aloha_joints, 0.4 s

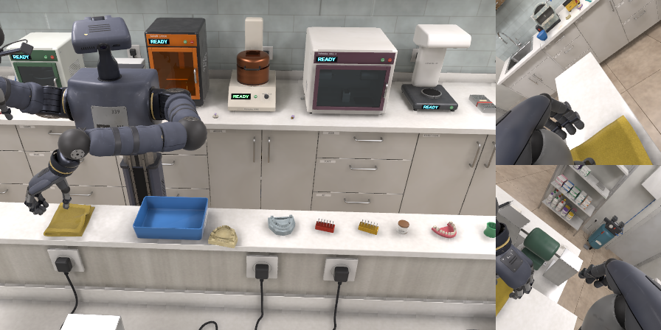R joints 129 32 -80 89 -89 100 -123, 512 -124 535, 0 0 -100, 100 0 0, 96, tips 15 -12 123, 21 106 124, 4 106 125, -13 107 122, -28 104 102. L joints 101 22 -83 77 116 -71 -31, 553 -15 324, 0 1 -100, -7 100 1, 40, tips 15 -19 124, 21 -74 125, 4 -75 126, -13 -74 122, -27 -77 109. Torso joints 771. Camera 1391 543 1026, -83 -4 -55, -5 100 0
[1.754, 0.387, -1.455, 1.348, 2.022, -1.231, -0.540, 0.42, 0.015, -0.019, 0.124, 0.021, -0.074, 0.125, 0.004, -0.075, 0.126, -0.013, -0.074, 0.122, -0.027, -0.077, 0.109, 2.245, 0.558, -1.405, 1.550, -1.550, 1.753, -2.146, 1.00, 0.015, -0.012, 0.123, 0.021, 0.106, 0.124, 0.004, 0.106, 0.125, -0.013, 0.107, 0.122, -0.028, 0.104, 0.102, 0.771]

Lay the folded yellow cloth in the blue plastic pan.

[1.751, 0.384, -1.460, 1.361, 2.009, -1.218, -0.523, 0.42, 0.015, -0.019, 0.124, 0.021, -0.075, 0.125, 0.004, -0.075, 0.126, -0.013, -0.074, 0.122, -0.027, -0.077, 0.109, 2.245, 0.559, -1.405, 1.550, -1.550, 1.753, -2.146, 1.00, 0.015, -0.012, 0.123, 0.021, 0.106, 0.124, 0.004, 0.106, 0.125, -0.013, 0.107, 0.122, -0.028, 0.104, 0.102, 0.771]
